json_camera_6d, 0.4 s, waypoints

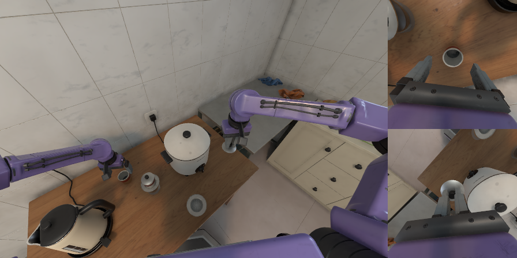R 151 61 562, 0 67 74, -99 9 -8, 16. L -380 220 700, 0 67 74, -99 9 -8, 94. Base. Camera 1520, 0 -67 -74
{"right": {"position": [0.151, 0.061, 0.562], "rotation": [0.125, 0.735, -0.667, -0.992, 0.094, -0.083], "gripper": 0.016}, "left": {"position": [-0.380, 0.220, 0.700], "rotation": [0.122, 0.735, -0.667, -0.993, 0.089, -0.083], "gripper": 0.094}, "base": [0.000, 0.000, 0.000]}

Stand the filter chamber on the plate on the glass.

{"right": {"position": [0.151, 0.061, 0.562], "rotation": [0.125, 0.736, -0.665, -0.992, 0.091, -0.085], "gripper": 0.009}, "left": {"position": [-0.379, 0.223, 0.703], "rotation": [0.122, 0.735, -0.667, -0.993, 0.091, -0.081], "gripper": 0.094}, "base": [0.000, 0.000, 0.001]}
